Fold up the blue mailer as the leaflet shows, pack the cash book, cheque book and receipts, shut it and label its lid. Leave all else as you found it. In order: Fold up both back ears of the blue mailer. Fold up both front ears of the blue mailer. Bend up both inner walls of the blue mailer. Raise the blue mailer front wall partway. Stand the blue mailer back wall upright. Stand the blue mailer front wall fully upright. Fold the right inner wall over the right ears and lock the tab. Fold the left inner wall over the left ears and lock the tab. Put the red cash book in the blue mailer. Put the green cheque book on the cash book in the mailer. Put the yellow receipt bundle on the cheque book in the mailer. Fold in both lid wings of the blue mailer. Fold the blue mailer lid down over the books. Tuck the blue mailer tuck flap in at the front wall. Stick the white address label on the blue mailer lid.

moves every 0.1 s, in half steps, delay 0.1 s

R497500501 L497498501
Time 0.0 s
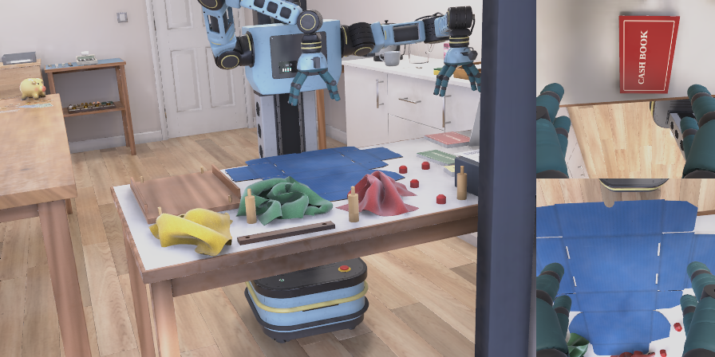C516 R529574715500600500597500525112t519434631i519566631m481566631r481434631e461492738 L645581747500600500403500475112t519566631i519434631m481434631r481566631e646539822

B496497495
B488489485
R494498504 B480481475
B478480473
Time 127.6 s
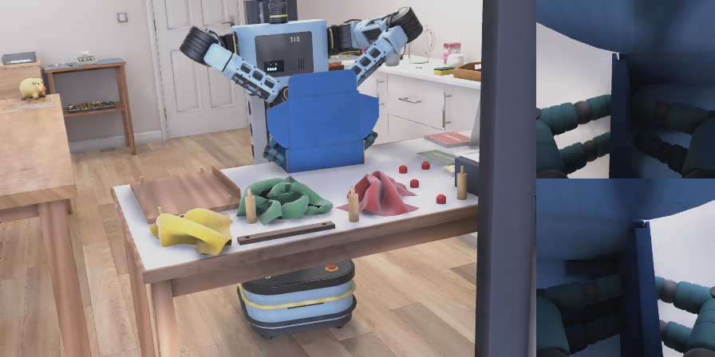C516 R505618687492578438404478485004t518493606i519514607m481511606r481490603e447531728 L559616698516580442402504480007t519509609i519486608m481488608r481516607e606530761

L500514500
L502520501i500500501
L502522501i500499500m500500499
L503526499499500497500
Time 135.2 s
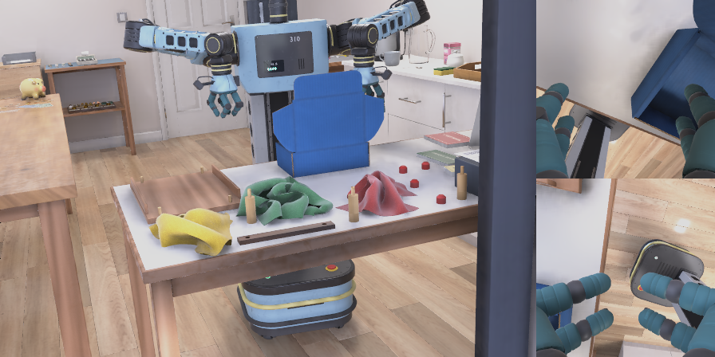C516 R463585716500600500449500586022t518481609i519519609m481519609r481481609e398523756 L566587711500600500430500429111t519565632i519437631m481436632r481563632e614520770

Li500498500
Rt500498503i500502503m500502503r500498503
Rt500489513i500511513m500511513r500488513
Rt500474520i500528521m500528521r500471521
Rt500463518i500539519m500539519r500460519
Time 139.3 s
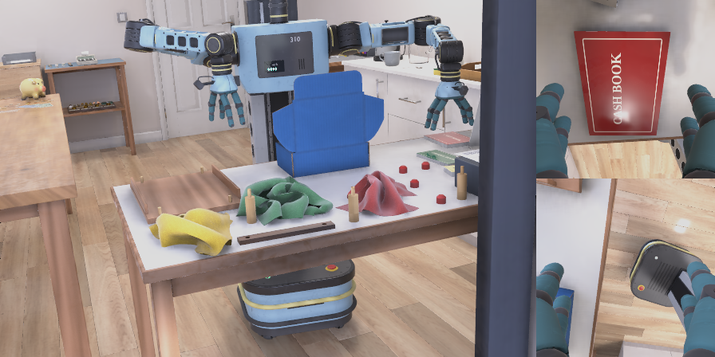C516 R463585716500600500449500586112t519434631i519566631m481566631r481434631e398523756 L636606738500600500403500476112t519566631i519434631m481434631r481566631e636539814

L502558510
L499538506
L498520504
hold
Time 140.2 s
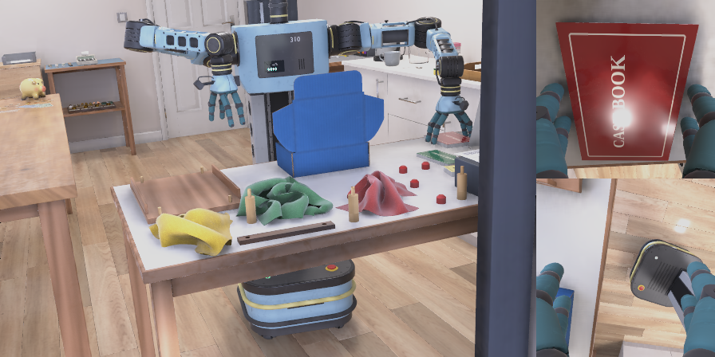C516 R463585716500600500449500586112t519434631i519566631m481566631r481434631e398523756 L637617739500600500403500475112t519566631i519434631m481434631r481566631e636540813

Lt500489500i500511500m500511500r500488500
Lt500497501i500504501m500505501r500496501
Lt500488503i500519504m500520504r500482504
Lt500479503i500534503m500535503r500468503
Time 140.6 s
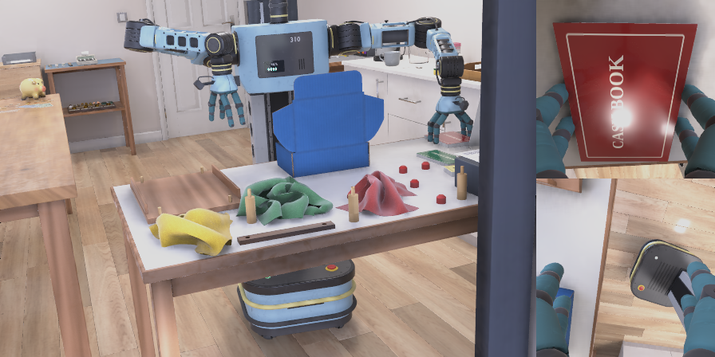C516 R464585716500600500449500586112t519434631i519566631m481566631r481434631e398523756 L637617739500600500403500475102t519558631i519440631m481441630r481559631e636540813

L499486502t500475502i500539501m500539501r500462501
L499466502i500538501r500463501
L497430501i500537501
L497394501
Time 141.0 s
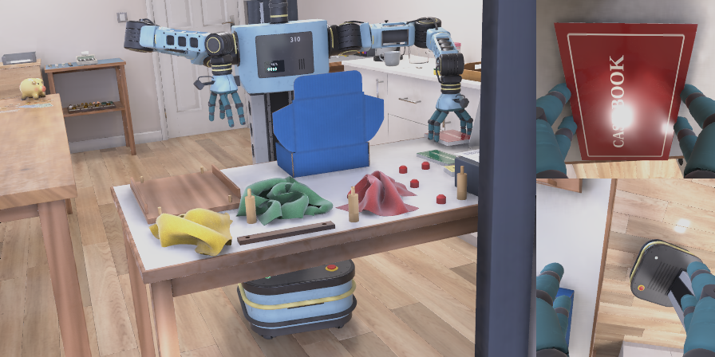C516 R464585716500600500449500586112t519434631i519566631m481566631r481434631e398523756 L637614739500600500403500475099t519557631i519442632m481442631r481557632e636540814

L478376494500492500500
L447382481500478500500
L408410465501462498500
R497500501 L377446450503448499500
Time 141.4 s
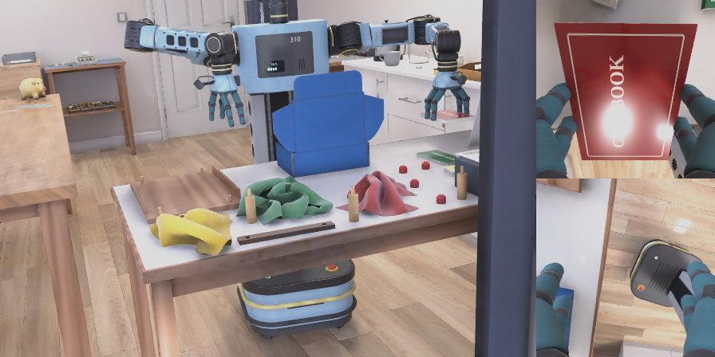C516 R464585716500600500449500586112t519434631i519566631m481566631r481434631e398523756 L632596737500600499405500468099t519557631i519442632m481442631r481557632e636539815

L358476444502440501500
L349492441500436500500e478460401
L345496439499434502500e468456394
L344498441499434502500
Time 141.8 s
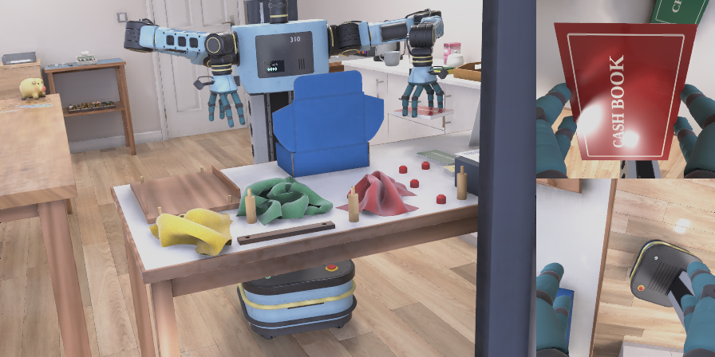C516 R463585716500600500449500586112t519434631i519566631m481566631r481434631e398523756 L610591728501600500421501439099t519557631i519442632m481442631r481557632e635534803

L345498439499434502500
L345500439499434502500
L343500439499434502500
L343500439499432502500
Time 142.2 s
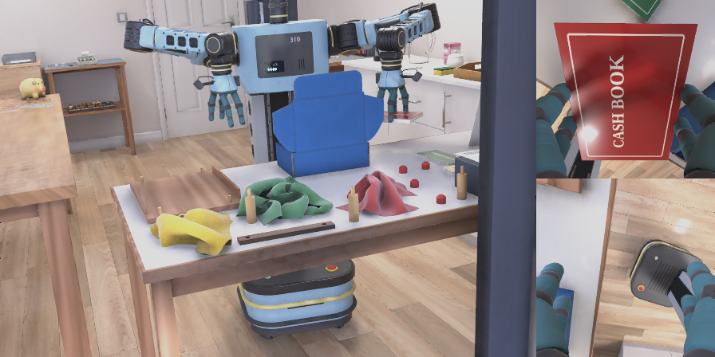C516 R463585716500600500449500586112t519434631i519566631m481566631r481434631e398523756 L585591718501600500449501414099t519557631i519442632m481442631r481557632e627527784

L343498439497432501500e402480394
L343498439497434501500e389484398
L345498439497434501500e382490408
L345498439499434502500e371498417
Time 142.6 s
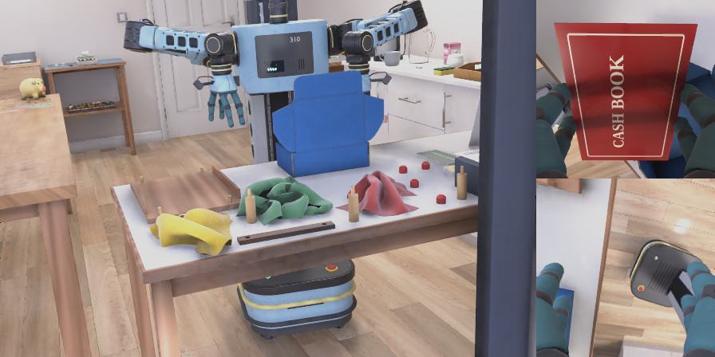C516 R463585716500600500449500586112t519434631i519566631m481566631r481434631e398523756 L559591708501600501484501401099t519557631i519442632m481442631r481557632e611524766

L352506438499436502500
L366516438497442501500
L398520449497454501500
L439516469
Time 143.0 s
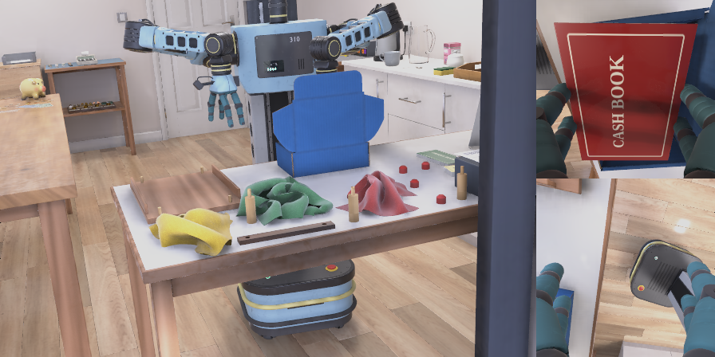C516 R463585716500600500449500586112t519434631i519566631m481566631r481434631e398523756 L536593697501600501519501402099t519557631i519442632m481442631r481557632e590525753

L473508487
hold
L500498500
L502498501497500501500
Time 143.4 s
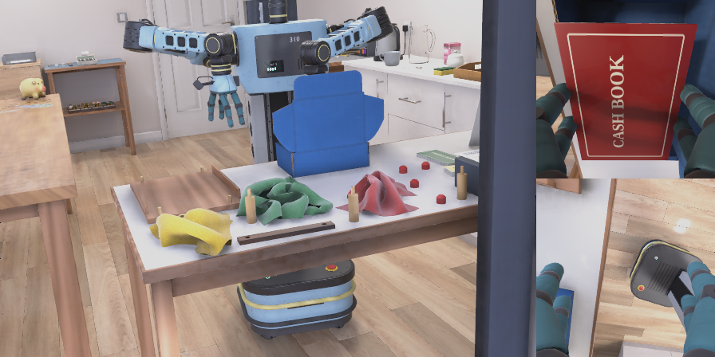C516 R463585716500600500449500586112t519434631i519566631m481566631r481434631e398523756 L531594695500600501527501404099t519557631i519442632m481442631r481557632e582527750

hold
hold
L504516497
L503538493
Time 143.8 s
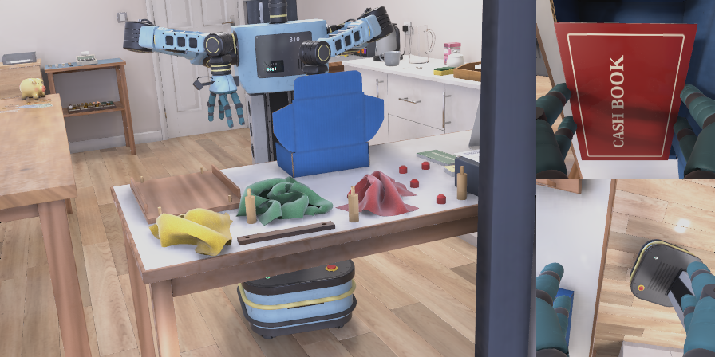C516 R463585716500600500449500586112t519434631i519566631m481566631r481434631e398523756 L530594694500600500527500404099t519557631i519442632m481442631r481557632e582527750

L503562493
L502576496
L503580499
L502576501
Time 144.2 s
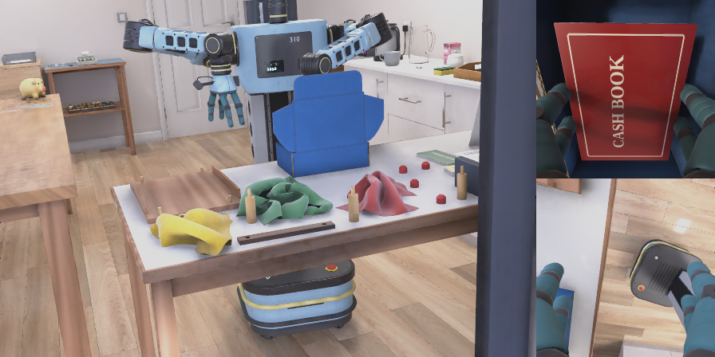C516 R463585716500600500449500586112t519434631i519566631m481566631r481434631e398523756 L531605693500600500527500404099t519557631i519442632m481442631r481557632e581531749

L503562504
L503546504
L501526503
hold
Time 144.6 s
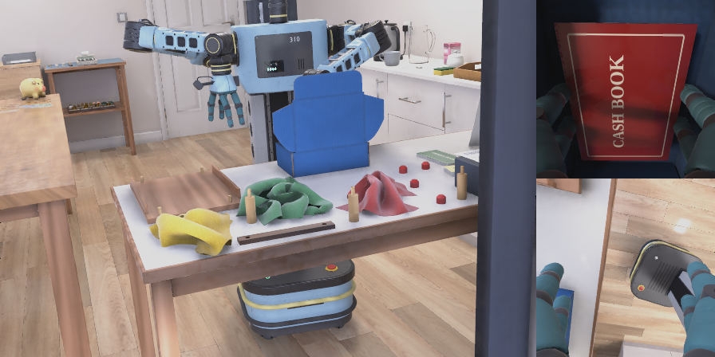C516 R463585716500600500449500586112t519434631i519566631m481566631r481434631e398523756 L531615693500600500527500404099t519557631i519442632m481442631r481557632e579537749

hold
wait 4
L503498504
hold
hold
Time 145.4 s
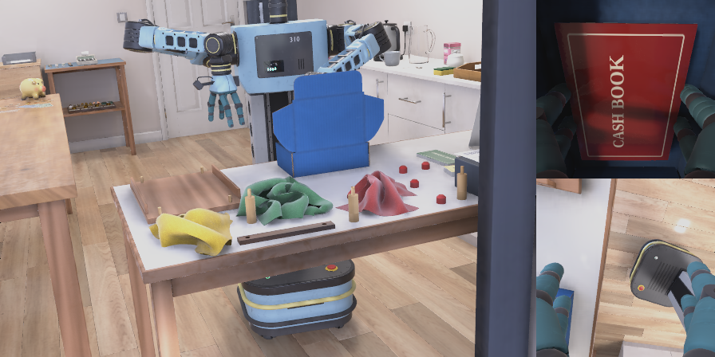C516 R463585716500600500449500586112t519434631i519566631m481566631r481434631e398523756 L531616693500600500527500404099t519557631i519442632m481442631r481557632e579538748

L503498504
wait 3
Lt500488502i500519503m500519503r500482503
Lt500501500i500501500m500501500r500501500
Lt500502500i500498500m500498500r500502500
Lt500503500i500496500m500496500r500503500
hold
hold
Lt500501500i500501500
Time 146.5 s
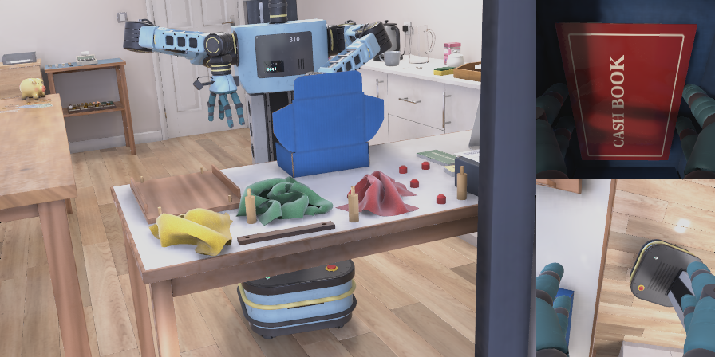C516 R463585716500600500449500586112t519434631i519566631m481566631r481434631e398523756 L531616693500600500527500404108t519561631i519437631m481438631r481561631e580538749

Lt500501500i500501500r500501500
L500480504t500501500i500500499
L498446513i500499500
L497412516i500499500
L498392519
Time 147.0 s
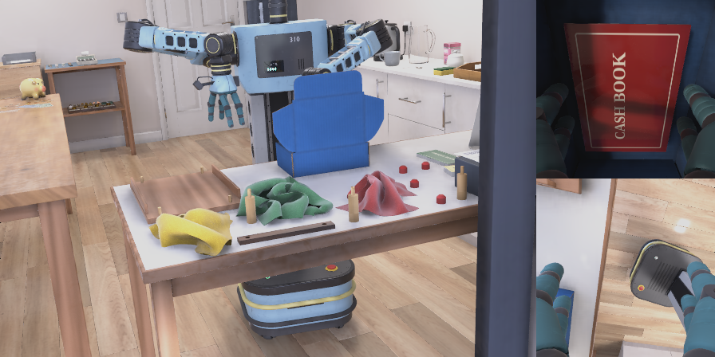C516 R463585716500600500449500586112t519434631i519566631m481566631r481434631e398523756 L531611694500600500527500404108t519562631i519438631m481438632r481562631e580536749

L509388524502492501500
L527396537502480501500
L563418545502458501500
L604452547500434500500e590452548
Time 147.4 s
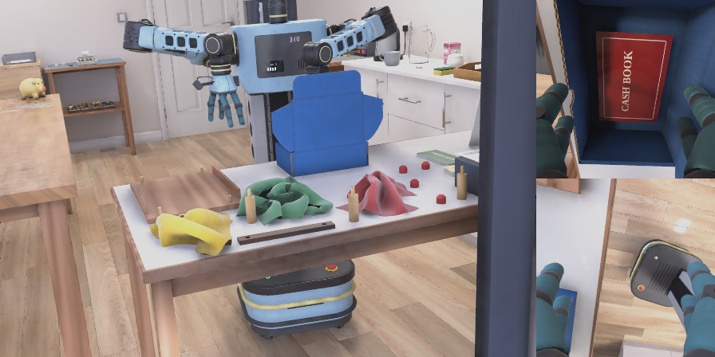C516 R463585716501600500449500586112t519434631i519566631m481566631r481434631e398523756 L533594698500600499534499406108t519562631i519438631m481438631r481562631e585527751

L635478542502418501500e603468558
L655494534502410501500
L661500519503412499500
L663500502503414499500
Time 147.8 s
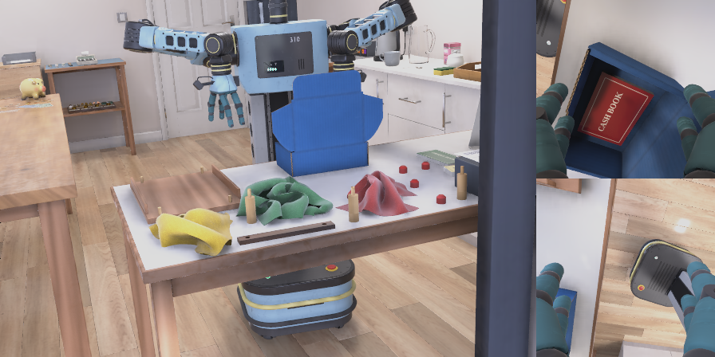C516 R463585716500600500449500586112t519434631i519566631m481566631r481434631e398523756 L554589704499600499571500429108t519562631i519438631m481438631r481562631e601520760

L661502484503414499500
L661502468503412499500
L661506464501408498500
L662508467501404498500
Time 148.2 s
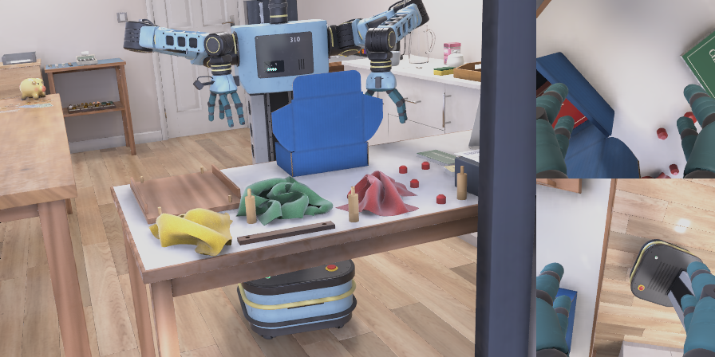C516 R463585716500600500449500586112t519434631i519566631m481566631r481434631e398523756 L580590701499600500596501471108t519562631i519438631m481438631r481562631e613521768

L659516474499406497500
L652528484499410497500e514520507
L622552491499428497500
L579582498499454497500
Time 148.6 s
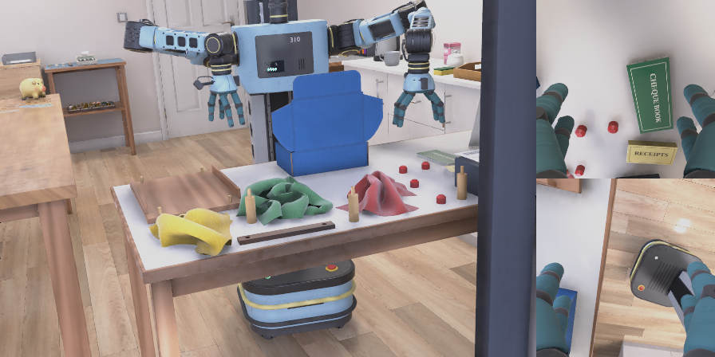C516 R463585716500600500449500586112t519434631i519566631m481566631r481434631e398523756 L605593696499600500598501522108t519562631i519438631m481438631r481562631e617525771

L540586499
L515560501
L504528502498496499500
hold
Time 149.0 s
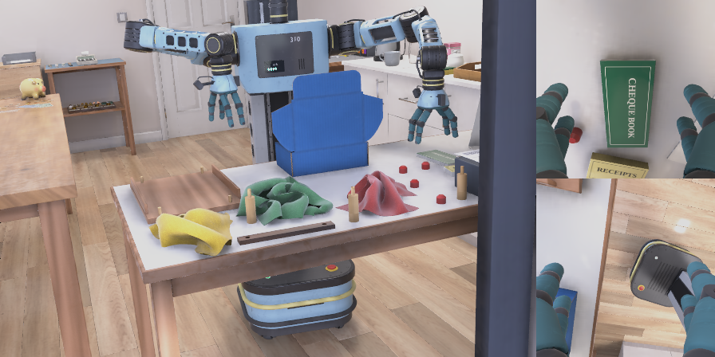C516 R463585716500600500449500586112t519434631i519566631m481566631r481434631e398523756 L612604695500600500593500536108t519562631i519438631m481438631r481562631e617530770

hold
L501500503500500500500
hold
hold
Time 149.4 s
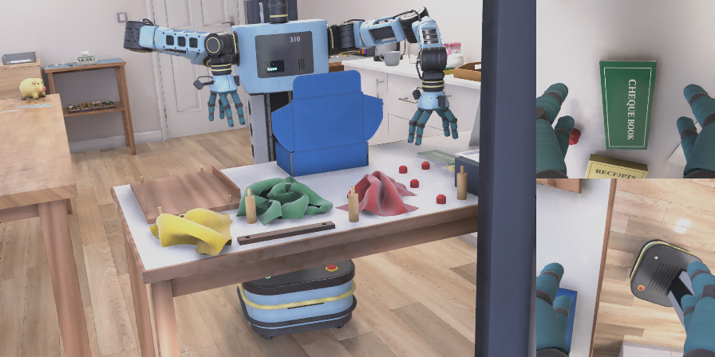C516 R463585716500600500449500586112t519434631i519566631m481566631r481434631e398523756 L612605696500600500593500537108t519562631i519438631m481438631r481562631e617530770

L503526504t500495500i500504500m500504500r500496500
L506554505
L507566503t500495500i500504500m500504500r500496500
L506560501t500496500i500504500m500504500r500496500
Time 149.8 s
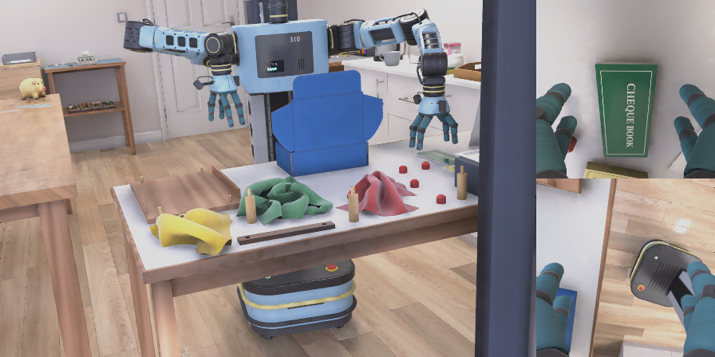C516 R463585716500600500449500586112t519434631i519566631m481566631r481434631e398523756 L613610696500600500593500537101t519558631i519441632m481441631r481559632e617532769

L504538502t500497500i500504500m500504500r500496500
L501520503t500499500i500499500m500500499r500501500
Lt500493501i500509501m500509501r500491501
Lt500499500i500502500m500501500r500498500
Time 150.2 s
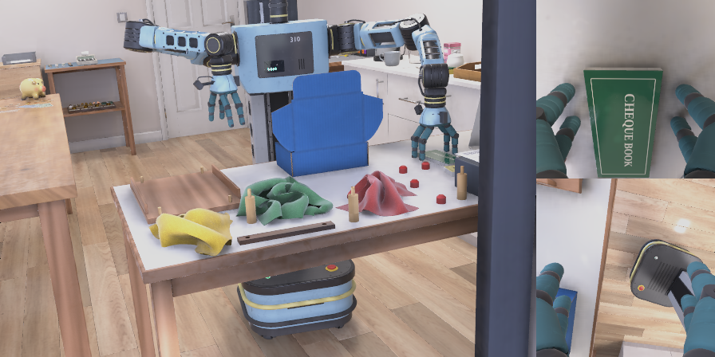C516 R463585716500600500449500586112t519434631i519566631m481566631r481434631e398523756 L613617696500600500593500537095t519555631i519444632m481444631r481556632e617536768

Lt500493500i500510501m500510501r500490501
Lt500503499i500498499m500498499r500502499
hold
L499498502t500504500
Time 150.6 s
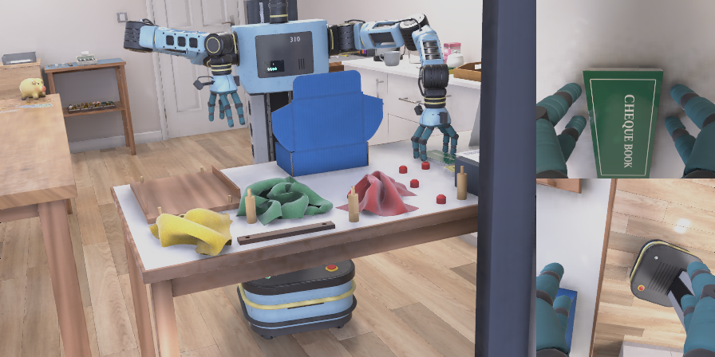C516 R463585716500600500449500586112t519434631i519566631m481566631r481434631e398523756 L613617696500600500593500537086t519551631i519449632m481450632r481551632e617536768

hold
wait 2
Lt500494500i500505500m500506500r500495500
Lt500489500i500511500m500512500r500489500
Lt500489500i500511500m500512500r500488500
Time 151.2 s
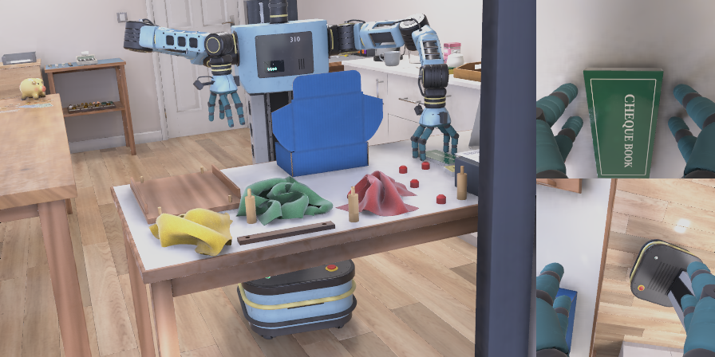C516 R463585716500600500449500586112t519434631i519566631m481566631r481434631e398523756 L613617696500600500593500537086t519551631i519448631m481449631r481552631e616536768

Lt500489500i500511500m500512500r500489500
Lt500489500i500511500m500512500r500489500
L499498502t500498500i500506500m500501500r500494500
Lt500493499i500512499m500513499r500488499
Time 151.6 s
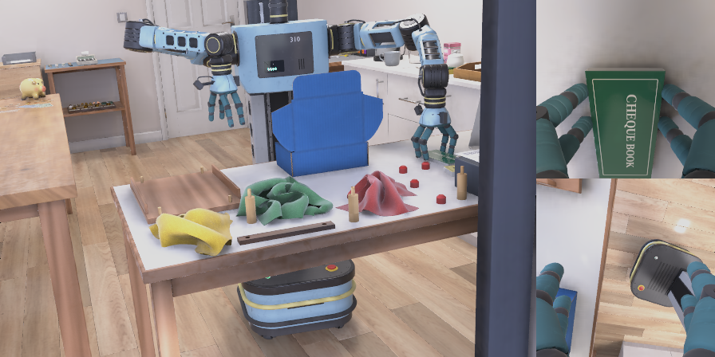C516 R463585716500600500449500586112t519434631i519566631m481566631r481434631e398523756 L613617696500600500593500537066t519540631i519458631m481459631r481541631e616536768

Lt500484498i500526496m500527496r500475496
L499494502t500477496i500535492m500537492r500466492
L499474502i500535492r500466492
L499446502
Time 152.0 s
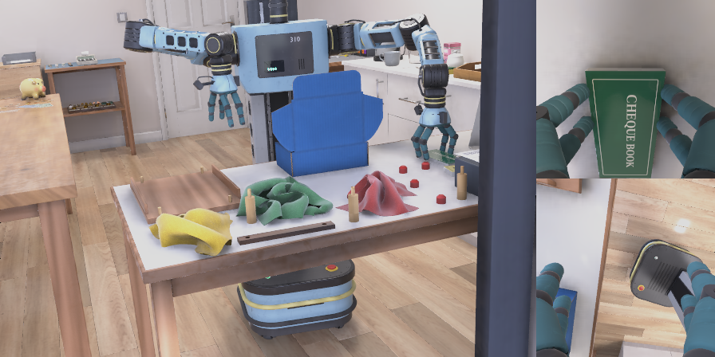C516 R463585716500600500449500586112t519434631i519566631m481566631r481434631e398523756 L613616695500600500593500537064t519540631i519460631m481460631r481540631e616536768

L499404502
L496374505500506500500
L486376515500534500500
L477400529500564500500e513454528
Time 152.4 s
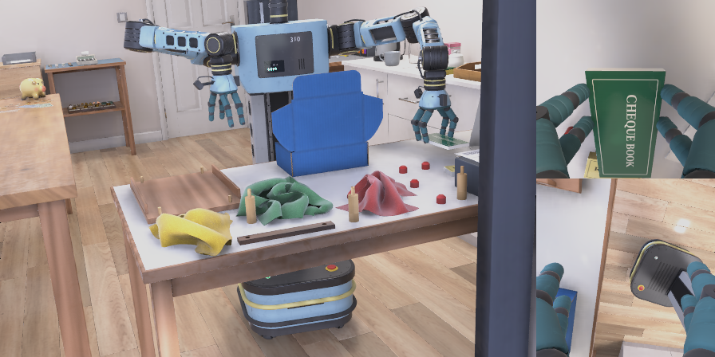C516 R463585716500600500449500586112t519434631i519566631m481566631r481434631e398523756 L613601696500600500594500535064t519539631i519460631m481460631r481540631e618531770

L468438540500592500500
L462468548500608500500
L456488550500618500500
L456496550500620500500
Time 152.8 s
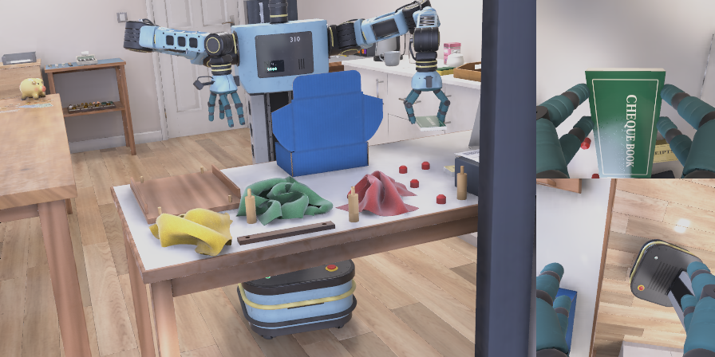C516 R463585716500600500449500586112t519434631i519566631m481566631r481434631e398523756 L608591702500600499599500485064t519539631i519460631m481460631r481540631e621525776

L454498549500622500500
L451498547503620499500
L435498542500618500500e505496509
L416498531500608500500
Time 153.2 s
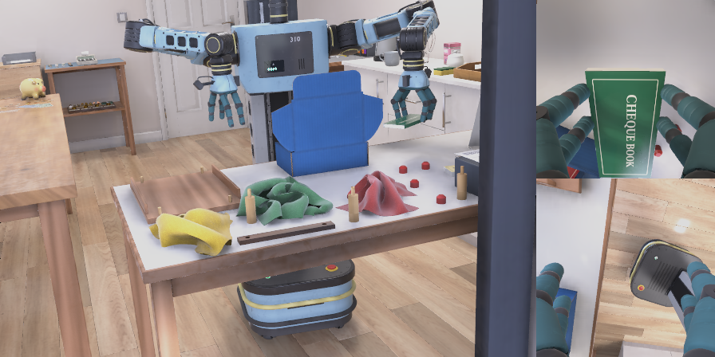C516 R463585716500600500449500586112t519434631i519566631m481566631r481434631e398523756 L601591709500600500573500431064t519539631i519460631m481460631r481540631e625525781

L387500508500580500500
L359498484500548500500
L341498466
L334498458e406488404
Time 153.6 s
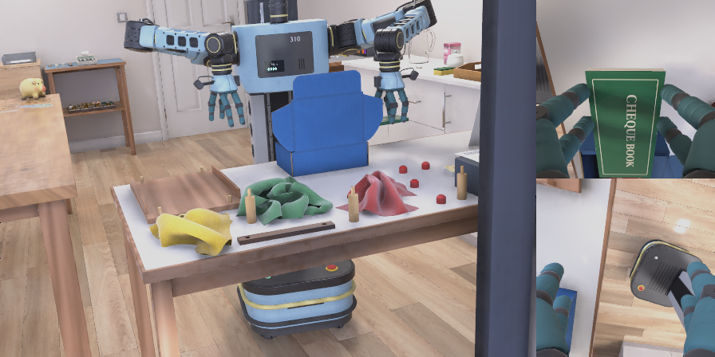C516 R463585716500600500449500586112t519434631i519566631m481566631r481434631e398523756 L582591710501600500529499404064t519539631i519460631m481460631r481540631e621523777

L333498456e394490407
L333502456e385500412
L344510455e382510422
L364520455e388520433
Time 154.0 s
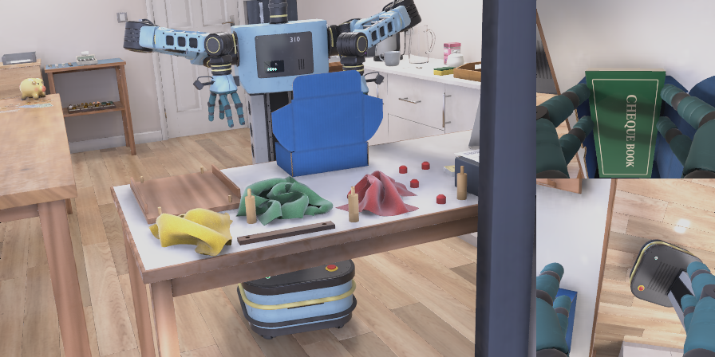C516 R463585716500600500449500586112t519434631i519566631m481566631r481434631e398523756 L555591703501600500527500404064t519539631i519460631m481460631r481540631e605522762

L409518468
L453512482
L485504495
hold
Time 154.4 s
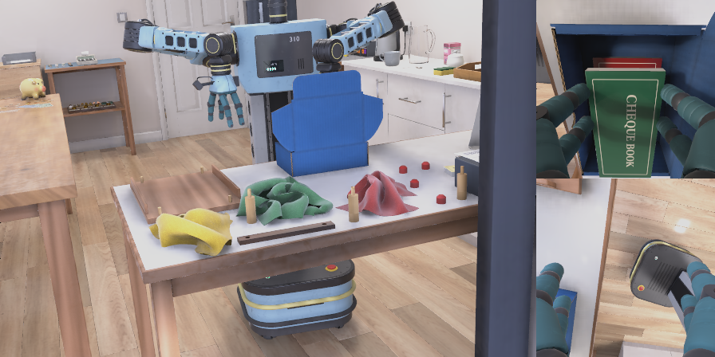C516 R463585716500600500449500586112t519434631i519566631m481566631r481434631e398523756 L540594697501600500527500404064t519539631i519460631m481460631r481540631e591524754

L502498501499500502500
hold
hold
L501498503
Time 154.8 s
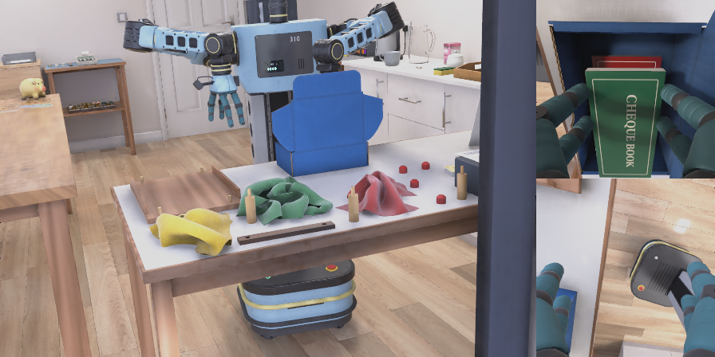C516 R463585716500600500449500586112t519434631i519566631m481566631r481434631e398523756 L540594697500600500527500404064t519539631i519460631m481460631r481540631e590524753

hold
hold
L503498504
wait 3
L504526502500498500500
L504552502
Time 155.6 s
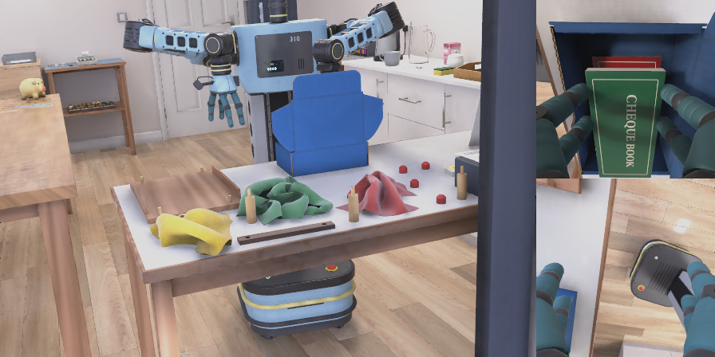C516 R463585716500600500449500586112t519434631i519566631m481566631r481434631e398523756 L540594697500600500527500404064t519539631i519460631m481460631r481540631e591524754

L504578502
L502588501
L501578503
L501560503
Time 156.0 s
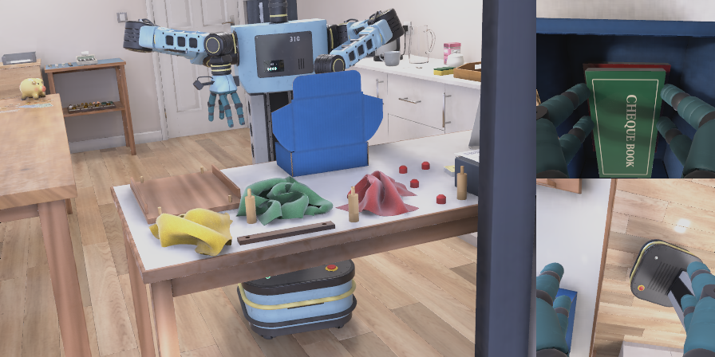C516 R463585716500600500449500586112t519434631i519566631m481566631r481434631e398523756 L540607697500600500528500404064t519539631i519460631m481460631r481540631e590529752

L501534503
hold
hold
hold
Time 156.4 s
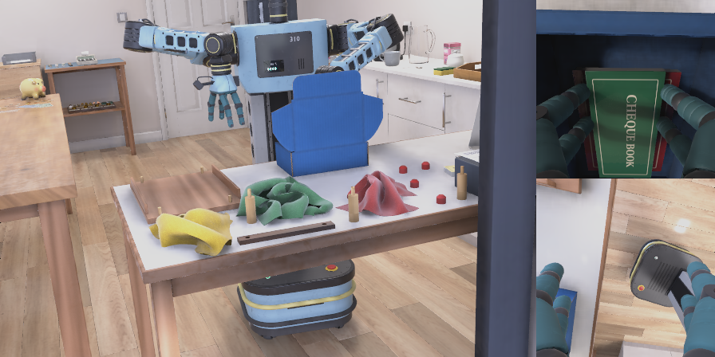C516 R463585716500600500449500586112t519434631i519566631m481566631r481434631e398523756 L540613697500600500528500404064t519539631i519460631m481460631r481540631e589533751

hold
L501500503t500489499i500518498m500518498r500483498
Lt500501500i500501500m500501500r500501500
Lt500502500i500498500m500498500r500502500
Lt500504500i500496500m500496500r500504500
Lt500510500i500490500m500490500r500509500
Lt500510500i500490500m500490500r500509500
Lt500506500i500494500m500494500r500506500
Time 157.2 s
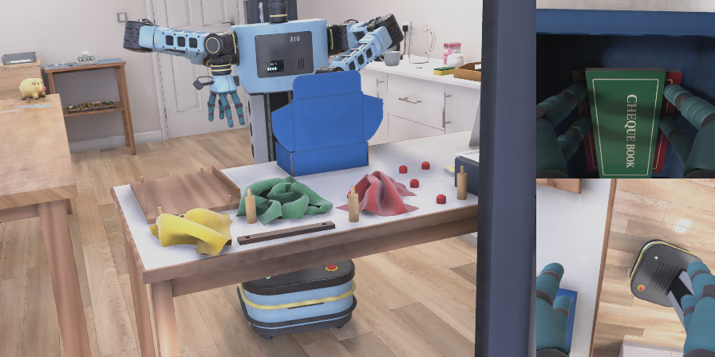C516 R463585716500600500449500586112t519434631i519566631m481566631r481434631e398523756 L540613697500600500528500404071t519543631i519456631m481457631r481543631e589533751

Lt500501500
L502478505
L499440511
R504498502 L496404518
